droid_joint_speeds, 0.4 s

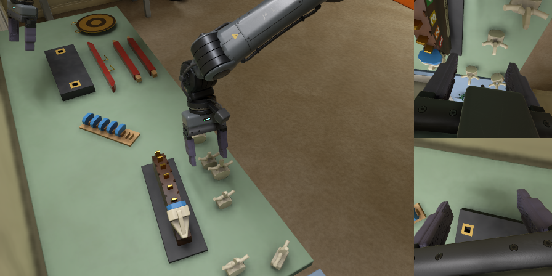R joints -32 11 26 124 -58 -57 -123, 302 -362 210, 41 0 -91, -16 -98 -7, 94. L joints 30 64 -73 106 -48 -54 -15, 363 391 156, 26 28 -92, -79 61 -4, 72. Torso joints 787. Base. Camera 849 683 809, -59 -36 -72, -52 85 0

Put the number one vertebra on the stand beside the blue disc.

[0.00, 0.00, 0.00, 0.00, 0.00, 0.00, 0.00, 0.00, -0.18, 0.06, -0.46, 0.13, 0.90, -0.49, -0.38, 0.24, 0.000, 0.000, 0.000, 0.000]
